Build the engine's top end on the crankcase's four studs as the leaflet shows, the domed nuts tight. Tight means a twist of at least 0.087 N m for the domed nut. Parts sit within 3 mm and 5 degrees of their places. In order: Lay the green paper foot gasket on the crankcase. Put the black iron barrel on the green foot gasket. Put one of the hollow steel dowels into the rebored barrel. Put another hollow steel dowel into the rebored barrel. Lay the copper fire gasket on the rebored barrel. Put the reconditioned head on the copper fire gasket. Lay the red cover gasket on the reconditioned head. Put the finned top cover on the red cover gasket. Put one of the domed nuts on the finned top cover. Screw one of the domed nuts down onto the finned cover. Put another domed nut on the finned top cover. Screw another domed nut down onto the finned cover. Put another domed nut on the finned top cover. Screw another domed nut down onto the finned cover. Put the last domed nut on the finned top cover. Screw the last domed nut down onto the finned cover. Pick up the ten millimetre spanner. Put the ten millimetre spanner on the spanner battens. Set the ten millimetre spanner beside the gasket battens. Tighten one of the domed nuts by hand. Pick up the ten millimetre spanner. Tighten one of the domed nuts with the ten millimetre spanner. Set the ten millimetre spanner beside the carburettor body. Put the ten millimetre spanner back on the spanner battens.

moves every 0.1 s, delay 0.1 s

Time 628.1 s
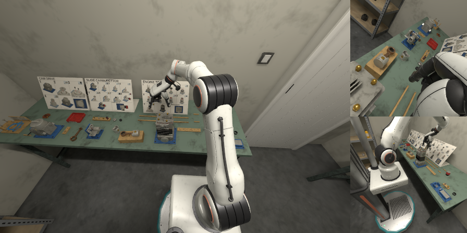C550 R471646402500600500401500488082t522498679i524643678m508561608r486557591l470556581e528552316 E503549

hold
Rt500502500i499499500l501499502
R500492503500504501500t500509501i499494502
R497482508500509501500t500514501i500489502
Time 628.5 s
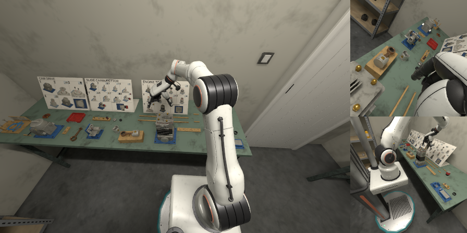C550 R471646402500600500401500488098t521486676i522648676m508562606r486557593l470556584e528552316 E503549

R494475516500517500500t500514500i500486501
R490473524499526500500t500512500i500488500
R489477528499531501500t500512500i500490499
R489484528500533501500t500514500i500489500
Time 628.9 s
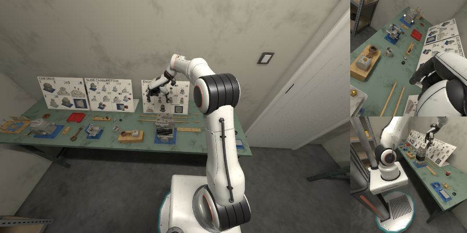C550 R468637409500600498401500513073t522503676i521633678m508562606r486557594l470555585e527551314 E503549

R490490526501532501500t500514500i500488500
R490494522502530501500t500511498i500487500
R492497519502529502500t500509494i500488495
R494499516502527501500t500509487i500488488
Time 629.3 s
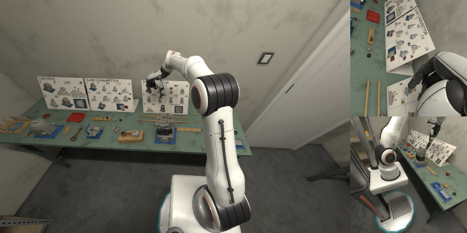C550 R463633421497600496418500557050t522519676i521618678m508562606r486557594l470555585e525549312 E503549

R495501513502525501500t501508484i502488480
R495502511502523501500t500503492i502489484
R496503508502521501500t501505490i502490491
R497504507502520500500t501509494i501490498
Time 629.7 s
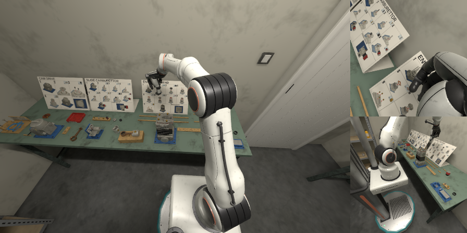C550 R460634427493600498446498584031t522529661i523601659m508562606r486557594l470555585e523548309 E503549

R498506505501520500500t502512494i501494499
R499507504501519500500i500494499
R499508503502519500500t501505500i501495500
R499509502502519500500t500502500
